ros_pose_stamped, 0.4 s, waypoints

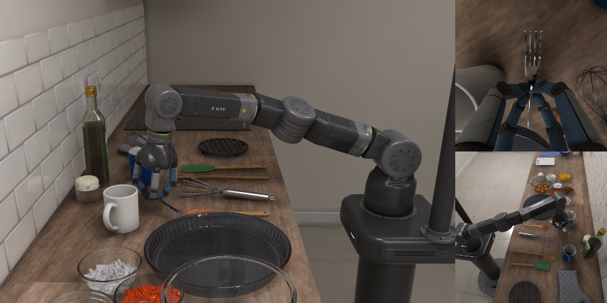R 690 175 51, 15 -4 -99, -98 -13 -14, 9, tips 0 -12 146, 12 1 146, 1 13 145, -12 -1 146. Camera 516 1296 563, -1 -94 -33, -100 1 1
pose: {position: {x: 0.6898, y: 0.1749, z: 0.0512}, orientation: {x: -0.747, y: 0.660, z: -0.070, w: 0.033}}
gripper: {position: 0.0092}
thumb: {thumb_x: 0.0000, thumb_y: -0.0121, thumb_z: 0.1461}
index: {index_x: 0.0125, index_y: 0.0014, index_z: 0.1455}
middle: {middle_x: 0.0010, middle_y: 0.0131, middle_z: 0.1451}
ring: {ring_x: -0.0124, ring_y: -0.0012, ring_z: 0.1455}

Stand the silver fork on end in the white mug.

pose: {position: {x: 0.6998, y: 0.1869, z: 0.0957}, orientation: {x: -0.740, y: 0.651, z: -0.164, w: 0.041}}
gripper: {position: 0.0000}
thumb: {thumb_x: 0.0000, thumb_y: -0.0081, thumb_z: 0.1441}
index: {index_x: 0.0067, index_y: -0.0008, index_z: 0.1428}
middle: {middle_x: -0.0010, middle_y: 0.0081, middle_z: 0.1431}
ring: {ring_x: -0.0074, ring_y: 0.0018, ring_z: 0.1435}
